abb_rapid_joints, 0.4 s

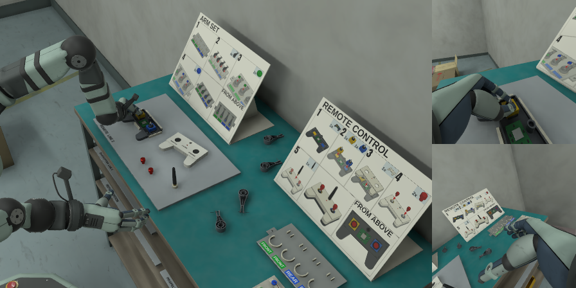R joints 144 58 45 134 28 28 34, 511 -129 263, 41 82 -40, 86 -50 -13, 81, tips 13 -10 103, 18 89 104, 3 90 105, -11 90 102. L joints 119 10 -8 115 52 17 134, 433 499 42, 61 40 -68, 55 -84 -1, 0, tips 13 -29 104, 14 -47 105, 6 -36 61, -8 -34 54. Torso joints 686. Base. Camera 715 -875 1099, -1 75 -66, 100 1 0
T_ROB_R: MoveAbsJ [144.0,57.5,45.4,134.3,28.3,28.2,34.2], vmax, fine, tool0;
T_ROB_R: g_MoveTo 80.6;
T_ROB_R: Set_thumb [12.5,-10.3,103.3];
T_ROB_R: Set_index [17.8,89.0,104.3];
T_ROB_R: Set_middle [3.3,89.6,105.3];
T_ROB_R: Set_ring [-10.6,89.9,102.2];
T_ROB_L: MoveAbsJ [119.0,9.8,-7.9,114.8,52.0,17.2,134.2], vmax, fine, tool0;
T_ROB_L: g_MoveTo 0.0;
T_ROB_L: Set_thumb [13.2,-29.2,103.9];
T_ROB_L: Set_index [13.5,-47.1,104.9];
T_ROB_L: Set_middle [5.7,-36.4,60.9];
T_ROB_L: Set_ring [-8.4,-33.9,54.0];
Set_torso [686.1];
Set_base [0.0,0.0,0.0];

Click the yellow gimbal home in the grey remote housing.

T_ROB_R: MoveAbsJ [143.8,57.1,45.5,134.0,28.2,28.2,34.4], vmax, fine, tool0;
T_ROB_L: MoveAbsJ [116.4,10.1,-7.6,113.1,51.9,17.7,134.8], vmax, fine, tool0;
T_ROB_L: Set_thumb [13.2,-34.4,102.2];
T_ROB_L: Set_index [14.1,-41.9,103.0];
T_ROB_L: Set_middle [5.7,-36.4,56.7];
T_ROB_L: Set_ring [-8.4,-34.5,50.2];
